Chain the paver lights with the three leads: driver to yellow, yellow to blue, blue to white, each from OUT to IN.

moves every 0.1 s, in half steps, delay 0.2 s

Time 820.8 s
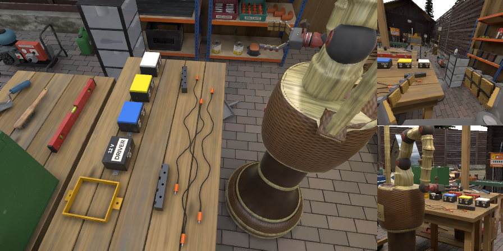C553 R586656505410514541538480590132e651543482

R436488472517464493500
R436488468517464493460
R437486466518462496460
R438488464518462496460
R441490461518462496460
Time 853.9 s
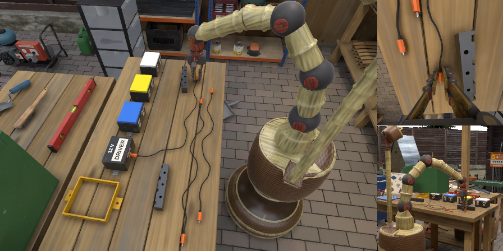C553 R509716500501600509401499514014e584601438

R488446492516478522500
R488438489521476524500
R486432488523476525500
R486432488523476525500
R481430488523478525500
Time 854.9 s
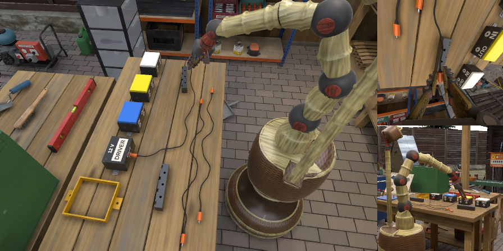C553 R502690495460586532409467475014e609591420

R454470459524476514500
R451486455523470507500
R448498451521466497500
R448506451519464494500
R449506450516462490500
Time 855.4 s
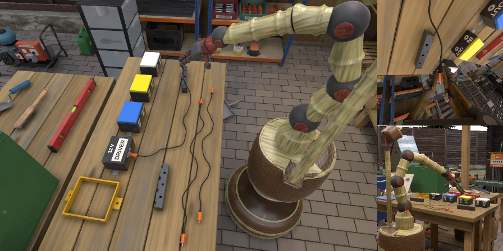C553 R491680486439570539424463447014e615591414

R451506451516462490500
R450506448516462490500
R450508448516464490500
R452518453510468480500
R456528458501474471500
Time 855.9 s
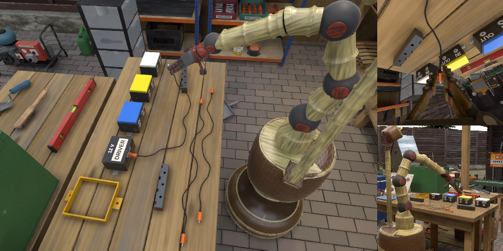C553 R478682474435570529443479421014e608591416

R458542468497478465500
R465550476496480464500
R472558484496480464500
R477558488496480464500
R483558494496480464500
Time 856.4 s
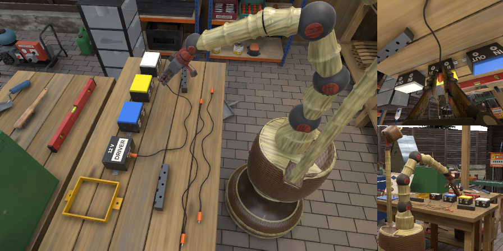C553 R468691466448583518456492410014e594594421

R486554497495480466500
R489544499494478468500
R494538499494478468500
R496526498493478470500
R499520497493480474500
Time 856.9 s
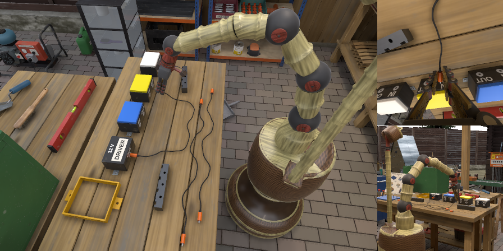C553 R463705465473596507472499404014e574602428

R498512499496484482500
R498508499500490491500
R499504497501494498500
hold
hold
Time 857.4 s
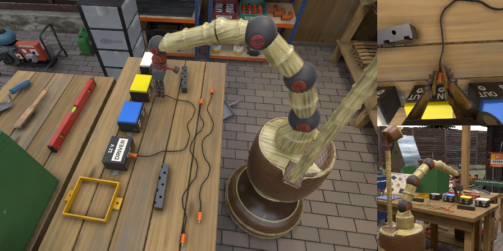C553 R462710465492600500487499401014e561610432

R501498498500500500500
hold
hold
hold
R491496500
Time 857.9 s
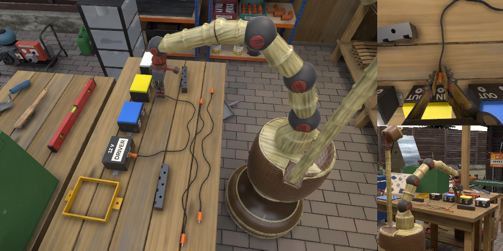C553 R462711465492600500489500401014e561610432

R481498502500498500500
R474500503
R475500501
R480498499
R487496500
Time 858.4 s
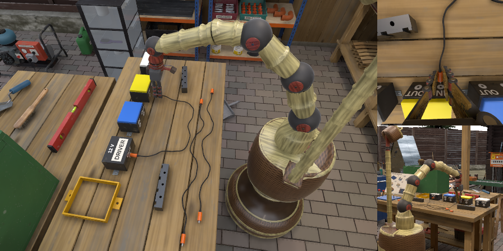C553 R458711465492600500489499401014e558612433

R488496501501500503500
R484494501
R479492503
R474492503502500505500
R471490503
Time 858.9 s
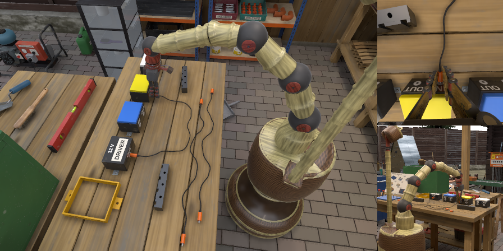C553 R455711466492600500489500401014e555614433

R470490503
R469490504502500510500
R469490504
R479494503
R491498500503500508500
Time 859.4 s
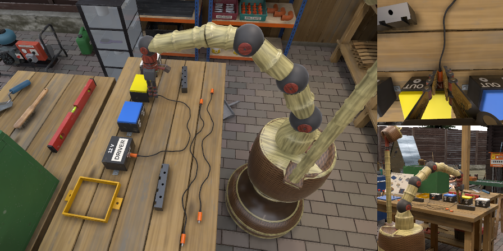C553 R453710466494600500489499401014e552617434

R501500498502500505500
R508502497500500500500
R510502498
hold
hold
